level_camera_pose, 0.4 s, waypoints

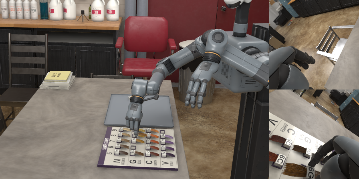R 23 790 1579, 0 100 -3, -29 -3 -96, 10, tips 17 28 123, 25 65 124, 6 45 64, -14 43 56. L 237 481 1242, 0 100 0, 54 0 84, 96, tips 17 13 122, 29 -106 123, 6 -107 125, -18 -107 121. Base. Camera 1633, 1 34 94, 100 -2 0
R506698645500600497471497404010t500500500i500500500m500500500r500500500 L559620560500600500554500584096t500500500i500500500m500500500r500500500 B500500500

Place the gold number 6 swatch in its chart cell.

R503701636499600497468496405000t501510498i499491497m500499501 L559620561500600500555500584096
